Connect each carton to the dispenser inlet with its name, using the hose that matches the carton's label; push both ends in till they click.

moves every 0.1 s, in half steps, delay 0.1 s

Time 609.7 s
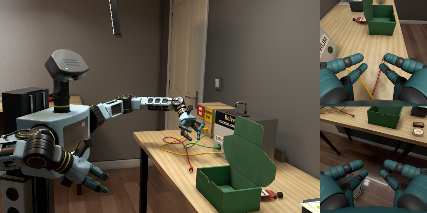C510 R461594462564557552563500422033t519475609i519525609m481521631r481479631e350577436 L542596605534553422408503462033t519525610i519475609m481479631r481521631e449573666

hold
L498502497500504500500
L496508493500508500500
L495516487498514501500
L494526481498522501500
L493536472498530501500
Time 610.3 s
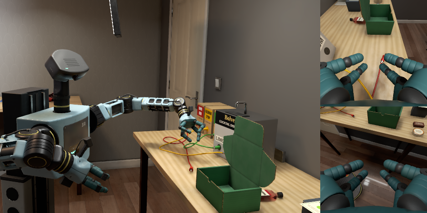C510 R461594462564557552563500422033t519475609i519525609m481521631r481479631e350577436 L542598603530553420406502466033t519525610i519475609m481479631r481521631e451573666

L493544467498536501500
L491546464498540501500
L490548462498542501500e558526464
Re499502498 L492544466498538501500e554560465
Re501502497 L492540470499532503500e546578467
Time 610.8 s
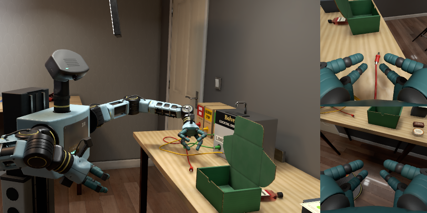C510 R461594462564557552563500422033t519475609i519525609m481521631r481479631e350577436 L540607596507552415400501493033t519525610i519475609m481479631r481521631e460572660

L494530481498524501500e534570471
L495522487498516501500e524550477
Le511530487
L496506498500504500500
L497500499
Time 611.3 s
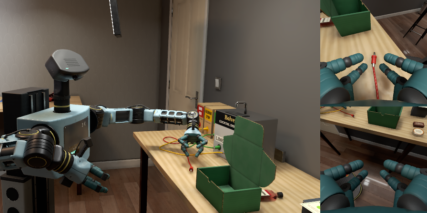C510 R461594462564557552563500422033t519475609i519525609m481521631r481479631e350577436 L539612592494551414400500507033t519525610i519475609m481479631r481521631e467585654

hold
hold
L498504492500502500500
L496512481
L495526464500506500500e510522485
L496536452500508500500e519530477
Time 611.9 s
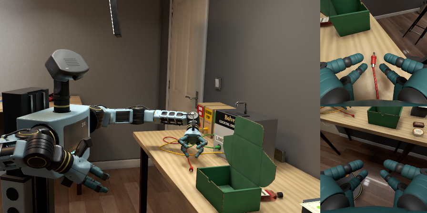C510 R461594462564557552563500422033t519475609i519525609m481521631r481479631e350577436 L539613591493552415400500508033t519525610i519475609m481479631r481521631e468586654

L496542449500508500500e517540474
L496544456500508500500e515544473
L495540471e509542479
L496536484e504538484
L497526495e501526490
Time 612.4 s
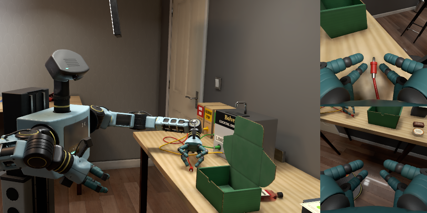C510 R461594462564557552563500422033t519475609i519525609m481521631r481479631e350577436 L538622582488552415401500514033t519525610i519475609m481479631r481521631e470593649

L497518499e500520493
L498510501
hold
hold
Lm500500499r500501500
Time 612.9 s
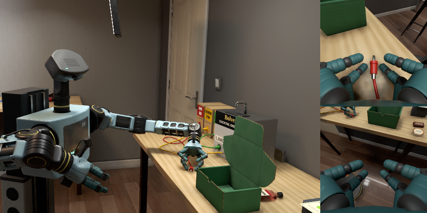C510 R461594462564557552563500422033t519475609i519525609m481521631r481479631e350577436 L538625581488552415401500514033t519525610i519475609m481479631r481521631e470597648

hold
Lr500502500
L498502501
L498500501500502500500m500501500
L497498499m500501501
hold
Lm500500501r500500501
hold
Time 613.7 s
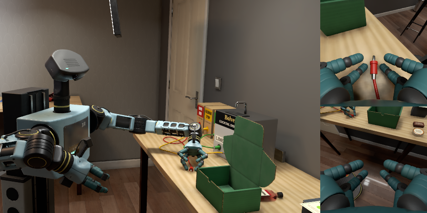C510 R461594462564557552563500422033t519475609i519525609m481521631r481479631e350577436 L538625581487552415401500515033t519525610i519475609m481479631r481522631e471597647

Lm500499500r500499500
hold
Lr500492500
Lm500509500r500489500
Lm500511500r500490500
Lm500510499r500489499
Lr500489499
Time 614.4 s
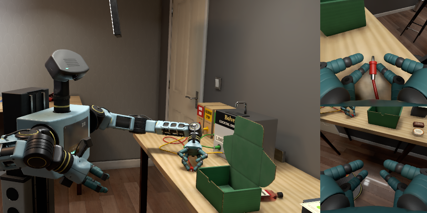C510 R461594462564557552563500422033t519475609i519525609m481521631r481479631e350577436 L538625581487552415401500515033t519525610i519475609m481484632r481514632e471597647

Lr500487498
Lr500485495
Lr500484493
Lr500488494
Lr500491495
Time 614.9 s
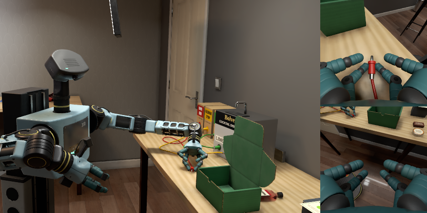C510 R461594462564557552563500422033t519475609i519525609m481521631r481479631e350577436 L538625581487552415401500515033t519525610i519475609m481482633r481509633e471597647

hold
hold
L498494501
L498486501500498500500
L501472502500492500500
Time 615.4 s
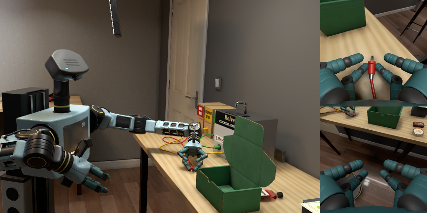C510 R461594462564557552563500422033t519475609i519525609m481521631r481479631e350577436 L538625581487552415401500515033t519525610i519475609m481482633r481510632e471597647

L503462501500486500500
L504456500498478501500
L509456499497470499500
L515460498497462499500
L520466498497456499500
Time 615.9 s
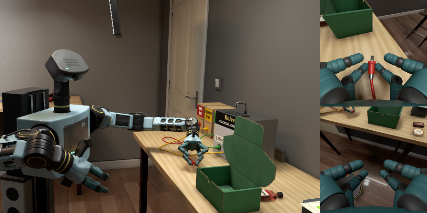C510 R461594462564557552563500422033t519475609i519525609m481521631r481479631e350577436 L539617581499551414400500501033t519525610i519475609m481482633r481510632e468595651

L522470499497452499500
L522474499497452499500
L522476499497450499500
L522478499499450498500
L523482500499450498500
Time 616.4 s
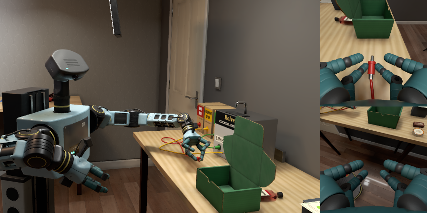C510 R461594462564557552563500422033t519475609i519525609m481521631r481479631e350577436 L545612581528551418405500467033t519525610i519475609m481482633r481509632e461591658

L526484501499450498500
L527486503499450498500
L530490504500450500500
L530492504500450500500
L530492504500450500500
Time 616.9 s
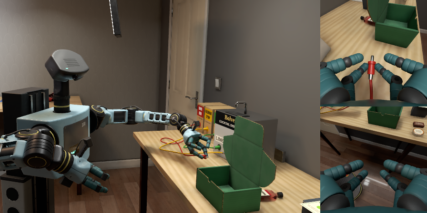C510 R461594462564557552563500422033t519475609i519525609m481521631r481479631e350577436 L552609582555551433423500436033t519525610i519475609m481482633r481509631e458588661

L530492504500450500500
L531492505500450500500
L531492505502450499500
L533494506502448499500
L533496506502448499500
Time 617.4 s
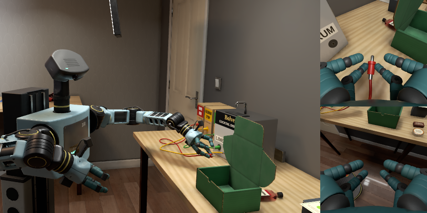C510 R461594462564557552563500422033t519475609i519525609m481521631r481479631e350577436 L559608583574551456449500414033t519525610i519475609m481481633r481509631e461588659

L535496510500448500500
L536500511501448502500
L536504511501448502500
L537508513502448503500
L536510514501448502500
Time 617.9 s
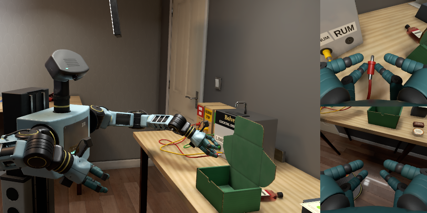C510 R461594462564557552563500422033t519475609i519525609m481521631r481479631e350577436 L567608585584552485482499402033t519525610i519475609m481481633r481509631e469591651

L537512516502448503500
L537512516502448503500
L539512517502450503500
L542514517501454502500r500501500e543496427
L546516520499458503500r500502500e537486432
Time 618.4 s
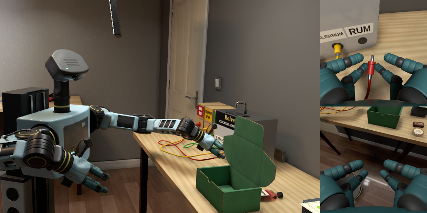C510 R461594462564557552563500422033t519475609i519525609m481521631r481479631e350577436 L575611588583554514517499402033t519525610i519475609m481481633r481509631e478594638

L550514522499462503500r500502500e534476434
L546514524499468503500r500499499e529472442
L542512525501474502500r500495498e525474447
L532508519501482502500r500492497e519478457
L521504513501488502500e511480471
